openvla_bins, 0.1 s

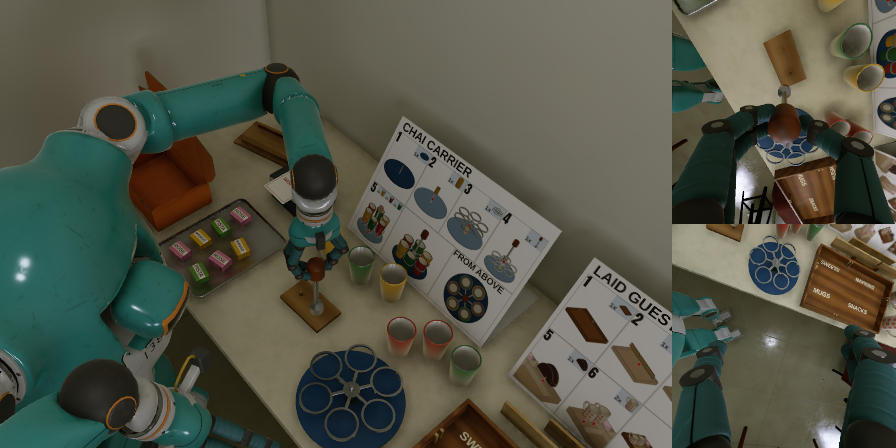R -145 265 803, 35 42 84, 85 23 -47, 126, tips 0 -75 146, 12 74 147, -12 74 147. L -38 79 1160, -2 65 76, 96 -21 20, 24, tips 0 23 145, 12 -17 146, -12 -19 146. Base. Camera 1894, 1 -65 -76

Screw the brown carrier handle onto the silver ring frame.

128 128 128 128 128 128 255 128 128 128 128 128 128 128 128 128 135 137 114 128 115 113 19 128 128 128 128 128 128 128 128 128 128 128 128
